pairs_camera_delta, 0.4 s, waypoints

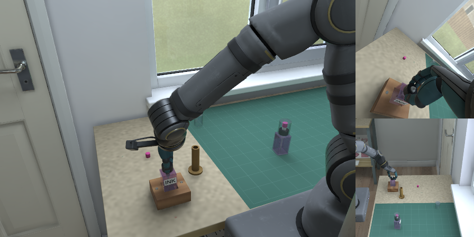R -26 119 668, 2 89 46, 1 -46 89, 21, tips 13 21 104, 20 55 105, 5 55 105. Base. Camera 518, -3 -88 -47

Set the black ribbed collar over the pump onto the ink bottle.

position x=+0 y=+2 z=-1 rotation rx=+1.9 ry=+52.8 rz=+27.7 grip=-15 thumb thumb_x=+4 thumb_y=+24 thumb_z=-8 index index_x=-2 index_y=-13 index_z=-5 middle middle_x=+0 middle_y=-10 middle_z=-5 | base forward=+0 left=+0 turn_left=+0.0
